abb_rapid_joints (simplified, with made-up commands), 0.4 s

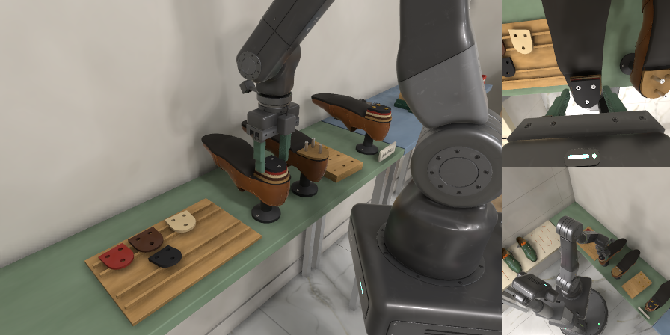R joints 23 27 116 0 38 15, 338 -190 155, 0 0 -100, -63 -78 -1, 64. Torso joints 508. Camera 305 464 519, 10 -86 -50, -99 -12 0
MoveAbsJ [23.3,26.8,115.5,0.5,37.5,15.3], v10, fine, tool0;
g_MoveTo 64.1;
Set_torso [507.9];

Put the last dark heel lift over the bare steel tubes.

MoveAbsJ [22.8,24.5,114.4,0.5,41.0,15.9], v50, fine, tool0;
